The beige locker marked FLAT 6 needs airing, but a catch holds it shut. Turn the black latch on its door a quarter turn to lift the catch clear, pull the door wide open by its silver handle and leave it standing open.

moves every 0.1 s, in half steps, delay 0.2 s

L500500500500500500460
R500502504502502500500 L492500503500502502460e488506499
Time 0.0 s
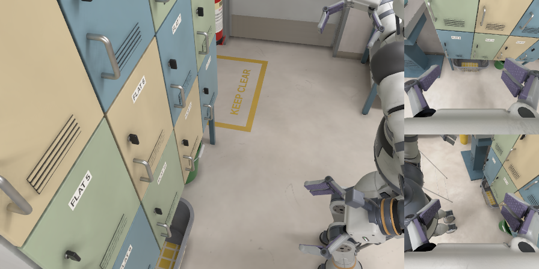C550 R583636442455565439417492555120e629642525 L541665331423557530529489595120e582605375

R503504512504504500500 L479498506501506506460e480510498
R507506525508506497500 L457498515503510510500e475512495
R510508539510510497500 L438496523504512516500e475512497
R514510551514512496500 L417494535506514519460e474514499
R517516561514514496500 L404492545506516521460e472518505
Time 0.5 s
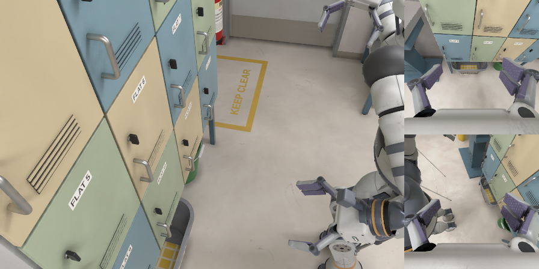C550 R584637446453568443418491557120e630642525 L536665332422553534534489594105e578606375

R518518568515514494500 L393492552507516523462e471522509
R518518570515514494500 L394492556507516523500e471526511
R520516570517514494500 L394490562507514525500e473526513
R520516570515514494500 L398492564507514523500e473526513
R519514564515512494500 L397490568509512525500e473526513
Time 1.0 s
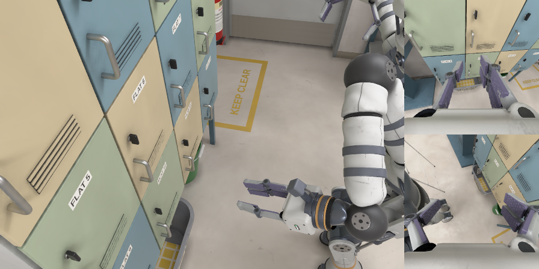C550 R588640461450575456425487565120e638646527 L512663344420538547548492588036e572611376

R514514557513512494500 L399492568509510525500e473528511
R511510541512510497500 L399494569509506525500e475530513
R507508529510508497500 L401494569509502525500
R504504516 L401492571509494523500e489514505
R501502508 L399494569508488521500e495500492
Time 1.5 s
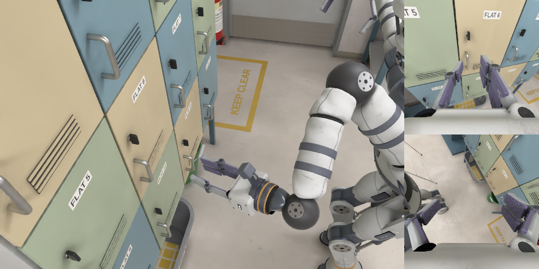C550 R592643474449580469431482570120e644649528 L487661360419519556556497582036e565618379

L399494568508482515500e498494486
L399496566505478511500e494498485
L408494558503476508500e493504495
L421496547500476504500e492508499
L441498531498480500500e490510501
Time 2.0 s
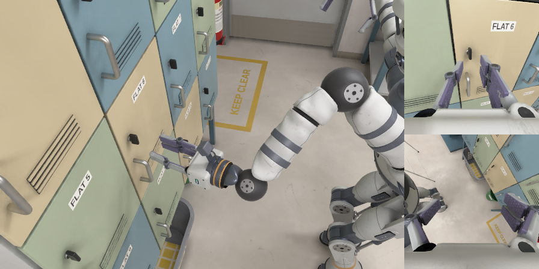C550 R592644476449581471431482570120e645649528 L465660375413505549549499587036e562620377

L456498521498486500464e490512503
L471498511e492512505
L481502508
L490498503
hold
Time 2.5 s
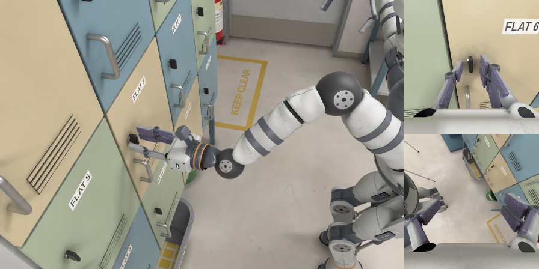C550 R592644476449581471431482570120e645649528 L450660383407503537537500593036e559623377

L500500500
hold
hold
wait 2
L500500502475502509500e500502504
L500500502448504520500e501504506
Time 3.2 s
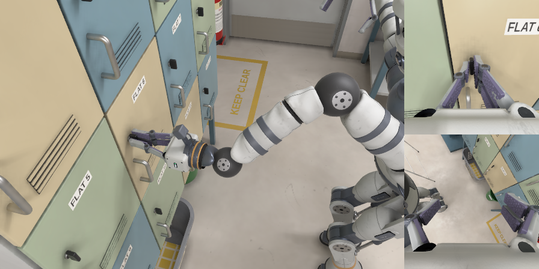C550 R592644476449581471431482570120e645649528 L449660383407503536536500593009e559623377

L500500502419506531500e498502500
L500500502404508539500e497500494
L500500502394508544500e499498494
L500500502388508545500e498502498
L500500502388508543500e498500496
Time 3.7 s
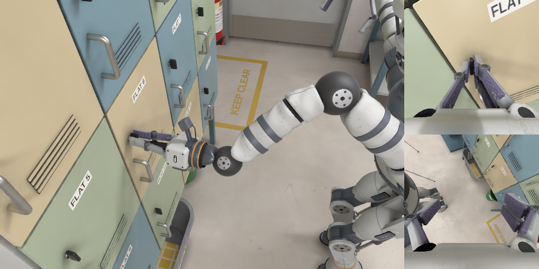C550 R592644476449581471431482570120e645649528 L449659383406504535534539585009e560623378

L500500502396508540500e498500496
L500500502417506531500e498500496
L500500502442504522527e498500496
L500500502467502512500
hold
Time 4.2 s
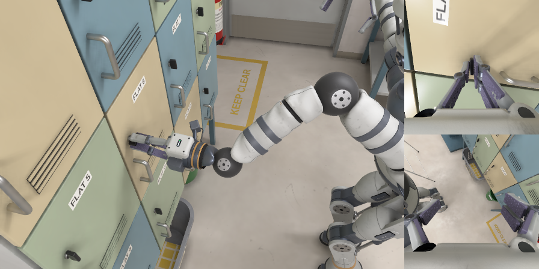C550 R592644476449581471431482570120e645649528 L449660383407503536510598518008e559624379

L500500502498502498500
hold
hold
hold
hold
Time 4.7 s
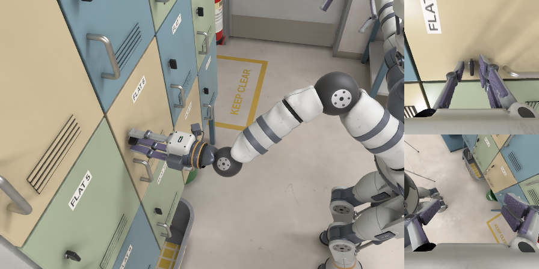C550 R592644476449581471431482570120e645649528 L449659383407504536503600499035e559624378

L511502495500500500496
L521504490
L527506485504498496500
L526510483509496489500
L524516483514492482500
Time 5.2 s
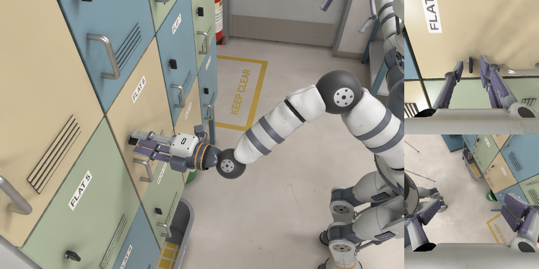C550 R592644476449581471431482570120e645649528 L452660382407504536504600499035e560623378

L520522482517488476500
L516526482521486474500
L514526482523486471500
L512530485523488469500
L510530485523488469500
